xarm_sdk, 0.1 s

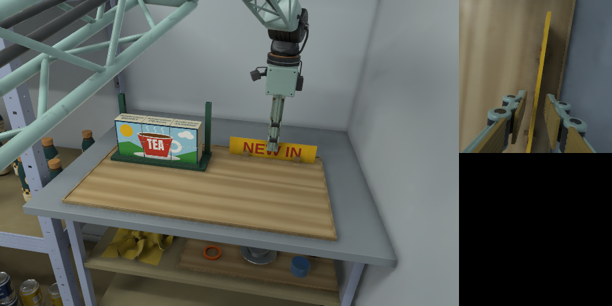R 1041 -313 70, 0 0 -100, 100 1 0, 30. Camera 116 -294 520, 87 11 -48, 15 -99 5
arm.set_servo_cartesian([1041.2, -312.6, 70.2, -180.0, 0.0, 90.5])
arm.set_gripper_position(145)

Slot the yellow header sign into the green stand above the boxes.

arm.set_servo_cartesian([1041.0, -312.6, 66.4, -180.1, 0.0, 90.5])
